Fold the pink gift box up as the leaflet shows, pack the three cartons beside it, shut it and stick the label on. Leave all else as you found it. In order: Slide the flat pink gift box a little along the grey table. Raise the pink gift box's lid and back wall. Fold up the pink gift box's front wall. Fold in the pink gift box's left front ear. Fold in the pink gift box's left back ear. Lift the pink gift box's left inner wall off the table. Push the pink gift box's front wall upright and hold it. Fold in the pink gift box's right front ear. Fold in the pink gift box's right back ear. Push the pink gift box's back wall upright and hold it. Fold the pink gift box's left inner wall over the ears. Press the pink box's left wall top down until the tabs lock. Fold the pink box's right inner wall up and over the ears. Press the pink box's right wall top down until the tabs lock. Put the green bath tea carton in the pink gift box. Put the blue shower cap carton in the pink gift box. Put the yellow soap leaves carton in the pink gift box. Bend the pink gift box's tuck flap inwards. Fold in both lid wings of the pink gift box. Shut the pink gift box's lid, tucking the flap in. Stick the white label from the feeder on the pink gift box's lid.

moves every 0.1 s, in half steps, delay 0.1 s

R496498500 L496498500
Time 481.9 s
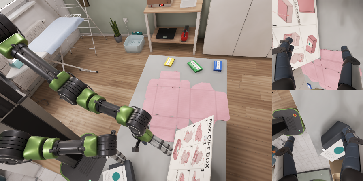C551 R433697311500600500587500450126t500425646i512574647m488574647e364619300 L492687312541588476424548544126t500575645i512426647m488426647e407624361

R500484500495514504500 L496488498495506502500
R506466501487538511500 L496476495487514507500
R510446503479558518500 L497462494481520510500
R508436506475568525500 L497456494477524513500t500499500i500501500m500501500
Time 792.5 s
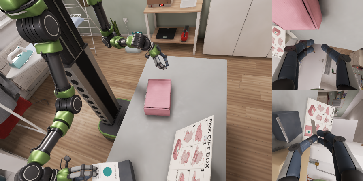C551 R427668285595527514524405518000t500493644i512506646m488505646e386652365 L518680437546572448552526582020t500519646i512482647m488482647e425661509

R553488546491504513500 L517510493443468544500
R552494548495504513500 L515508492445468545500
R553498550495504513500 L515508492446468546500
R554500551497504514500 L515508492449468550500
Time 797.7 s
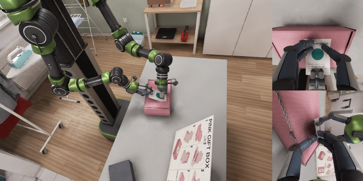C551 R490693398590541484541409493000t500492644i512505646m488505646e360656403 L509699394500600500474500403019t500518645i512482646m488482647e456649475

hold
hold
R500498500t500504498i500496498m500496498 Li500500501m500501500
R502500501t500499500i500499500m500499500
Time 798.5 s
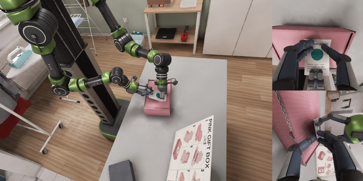C551 R490693398590541484540409493000t500491644i512506646m488506646e361656403 L509699394501600499477500403019t500518645i512482646m488482646e456650475

R504490500t500489501i500510500m500511500
R504490500t500487501
Rt500487501i500508501 Li500499501
Rt500491500
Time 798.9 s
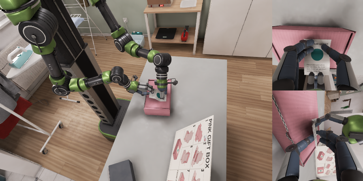C551 R491692398590541484540409493014t500483645i512513646m488514646e362656403 L509699394501600499477500403019t500518645i512482646m488482646e456650475

R497498501t500495500
R495498502t500498500i500501500
R492498503t500500501i500501500 Lt500503501
R490498502t500502500 Lm500499500
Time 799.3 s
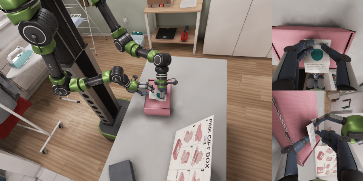C551 R491691398590541484541409493026t500474645i512517647m488518646e362656403 L509699394501600499477500403019t500518645i512482646m488482646e456650475

R490498502t500503500
R492500503t500504500
R489498503t500505500 Li500499502
R487498502t500505499 Li500498502
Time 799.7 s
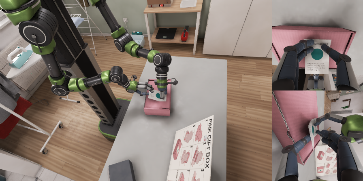C551 R489691398590541484540409493026t500475646i512518647m488518647e360656403 L509699394501600499477500403019t500519645i512483646m488482646e456650476

R489498503t500506499
hold
Rt500506498
Rt500506498
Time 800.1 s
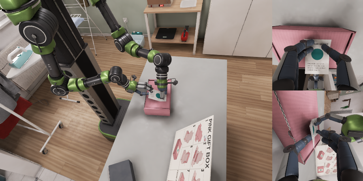C551 R489691398590541484540409493024t500477647i512518647m488518647e360656403 L509699394501600500477500403020t500519645i512483646m488482646e455650476

hold
Rt500505498 Li500497502
hold
Rt500504498
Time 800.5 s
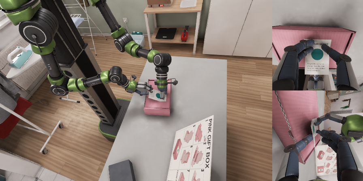C551 R489691398590541484540409493021t500480646i512518647m488518647e359655403 L509699394501600500477500403020t500519645i512483646m488482646e455650476

Rt500504498 Lt500503502
R492498503
R490498502t500503498 Li500496502
R489498503
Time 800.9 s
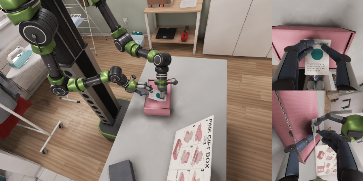C551 R488691398590541484540409493020t500481645i512518647m488518647e359655403 L509699394501600500477500403019t500519646i512483647m488482646e455650475

Rt500503498
R490498502t500503498 Lt500504501
hold
Li500496501
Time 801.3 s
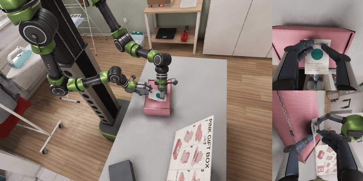C551 R488691398590541484540409493021t500480645i512518647m488518647e359655403 L509699394501600499477500403019t500518646i512482647m488482646e455650476

hold
Rt500503499
R490498502t500502500
R474500507
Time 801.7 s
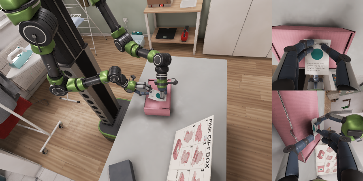C551 R487691398590541484540409493019t500482644i512518647m488518647e358655403 L509699394501600499477500403019t500518646i512482646m488482646e455650476

R449498512502498501500t500499501 Lt500505501
R425492515504496502500t500499501
R410482516503494504500 L498510504
R408476512498492504500 L498500504501500498500
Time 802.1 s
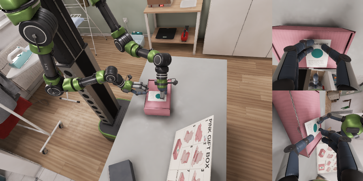C551 R480691400590542485541409492019t500481645i512518647m488518647e351652401 L509699394501600499477500403019t500519645i512482646m488482646e456650476

R412474508494490503500 L495488504
R434480501492490503500 L486486506
R455486499492492503500 L477490506501502503500t500501500
R471492499492494503500 L467498507502504505500t500497499i500502499
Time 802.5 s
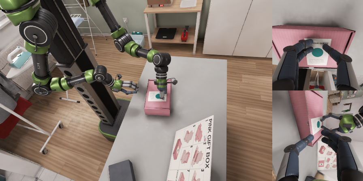C551 R465687401589543489543410496020t500481646i512518647m488518647e337644399 L509698394502600500477500403025t500523646i512479648m488482646e455650476

R479494498492494503500 L464502508502504505500i500503499
R481494497490494502500 L461504509502504505500
R482494495490494502500 L464508508502502505500t500498500
R478494491485492503500 L474512507501500503500
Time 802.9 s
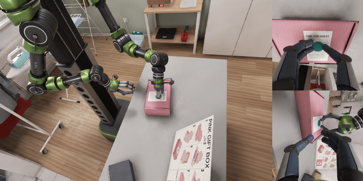C551 R461686400589544490545411502020t500481646i512518647m488518647e334642399 L503698395499600501475500403022t500520646i512481647m488482646e452651477

R476494485479488505500 L486514506499498497500
R475494478474486507500 L494510503498494495500
R478496473469484507500 L495508504498494495500
R482496466463482510500 L495496504501492498500
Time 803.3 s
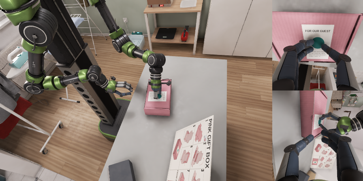C551 R458685398589545491546413515020t500481646i512518647m488518647e331639399 L500699395500600500476500403020t500519645i512482646m488482646e450653479

R487496457455478513500 L498484504500494500500
R490496445447476520500 L499482502499494502500
R491496436440474525500 L501484503500494500500
R493494431439472531500
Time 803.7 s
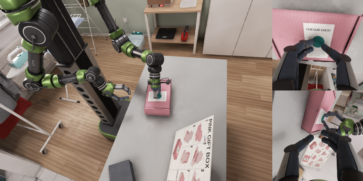C551 R455684391586549490549423541020t500481646i512518647m488518647e329638404 L500697396500600500479500402020t500519646i512482647m488482646e449653480

R494492429439472534500
R496490426441472539500
R497486424442472542500 L499500502499498502500
R495484423446472546500 L499500502500496500500
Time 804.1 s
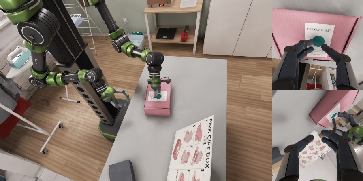C551 R454684379578560485550453572020t500481646i512518647m488518647e334642412 L500697396500600500481501402020t500519646i512482647m488482646e449653480

R495480427452474549500 L497500501498494499500
R494482443462478543500 L489500503499494497500
R495484459473484533500 L479502505
R494490477483488523500 L469504508500498500500
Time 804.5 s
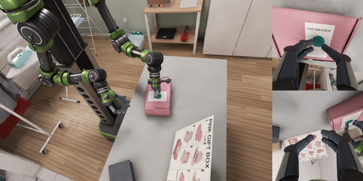C551 R454681366563574477545490589020t500481646i512518647m488518646e343647416 L500697396501600500484500401020t500519646i512482647m488482646e449654480

R496492486491492513500 L461506509501500503500
R497494492493494510500 L460506508500502504500
R499494493494496508500 L461508509500502504500
R498494490493494512500 L471512507499498502500
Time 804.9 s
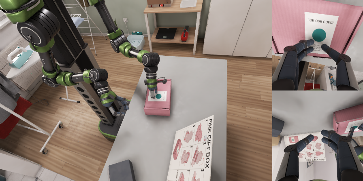C551 R453680362556579474540501592020t500481646i512518647m488518646e347649417 L494698397500600500485500401020t500519646i512482647m488482646e446655483

R498494490492490516500 L484514505499494497500
R498492490492488519500 L494512503498492495500
R497492492492488519500 L496508503499490493500
R498496495495492513500
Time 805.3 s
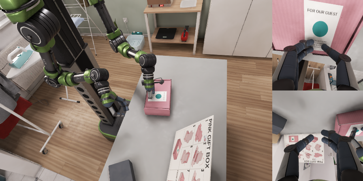C551 R453679360551582473536508593020t500481646i512518647m488518647e350651417 L491699397500600500486500401020t500519646i512482646m488482646e443656485

R499498497496496507500
Lt500501500
Lm500501500
hold
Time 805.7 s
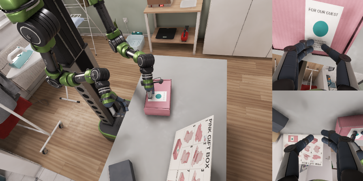C551 R452679359546584473531513594020t500481646i512518647m488518647e352652416 L490699397503600499490499401019t500518645i512482646m488482646e442656485

hold
Lt500501501
hold
Li500499501
R500500500 Lt500502501
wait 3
R499500502 L498510504
L498512504500500500500
hold
L501508503500500504500i500498501
